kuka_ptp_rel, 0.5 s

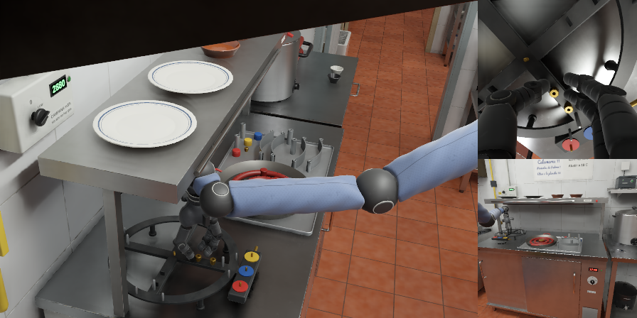R joints 49 10 -15 50 69 -107 90, 982 -381 76, 1 -2 -100, -91 -41 0, 22, tips 0 -24 177, 15 19 177, -15 22 179. Torso joints 938. Base. Camera 1081 770 1070, -15 -85 -51, -99 14 5

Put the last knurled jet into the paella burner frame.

PTP_REL {A1 -11.60, A2 9.18, A3 -3.26, A4 22.25, A5 -3.35, A6 6.06, A7 -7.32}
GRIP(21.4)
SET_thumb({thumb_x 0.0, thumb_y 4.2, thumb_z -0.9})
SET_middle({middle_x 0.0, middle_y -4.2, middle_z -1.9})
SET_torso({t1 1.6})
